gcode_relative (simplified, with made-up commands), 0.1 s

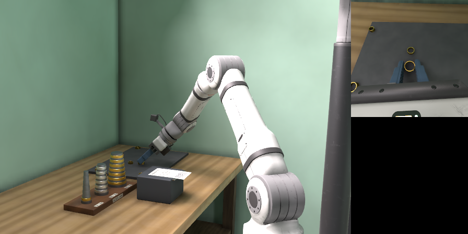R 620 -420 32, 70 14 -70, 19 -98 0, 24. Base. Camera -77 1003 465, 36 -92 -17, -93 -37 2

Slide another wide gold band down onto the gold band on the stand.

G91 G1 X-1.0 Y6.8 Z19.1 A0.0 B0.0 C0.0 S16.6
